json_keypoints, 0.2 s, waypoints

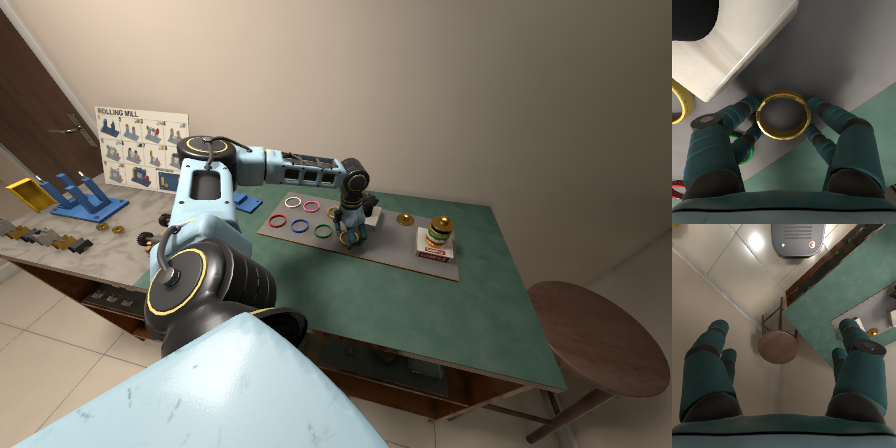R 395 -114 471, 0 0 -100, 0 100 0, 112, tips 19 -66 131, 19 66 131, -19 66 131, -19 -66 131. L 417 427 24, 0 0 -100, -15 -99 0, 46, tips 19 30 131, 19 -32 132, -19 -32 132, -19 31 132. Base. Head 54 44. Camera 101 68 537, 43 58 -69, 80 -59 0
{"right": {"points": [395.2, -114.1, 591.4, 395.1, -180.1, 471.5, 395.1, -48.4, 471.3], "thumb": [18.6, -65.8, 131.2], "index": [18.6, 65.7, 131.2], "middle": [-18.6, 65.7, 131.2], "ring": [-18.6, -65.7, 131.2]}, "left": {"points": [417.1, 426.6, 144.0, 412.5, 394.1, 23.9, 422.1, 459.2, 24.0], "thumb": [18.6, 30.3, 131.5], "index": [18.6, -31.6, 131.6], "middle": [-18.6, -31.5, 131.6], "ring": [-18.6, 30.9, 131.5]}, "base": [0.0, 0.0, 0.000], "head": [0.935, 0.762]}

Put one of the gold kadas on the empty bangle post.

{"right": {"points": [395.5, -114.0, 591.5, 395.4, -180.0, 471.5, 395.4, -48.3, 471.4]}, "left": {"points": [417.2, 426.7, 142.7, 413.9, 402.8, 22.8, 420.9, 450.4, 22.7], "thumb": [18.6, 20.5, 129.2], "index": [18.6, -14.8, 127.5], "middle": [-18.6, -14.6, 127.4], "ring": [-18.6, 14.5, 127.4]}}
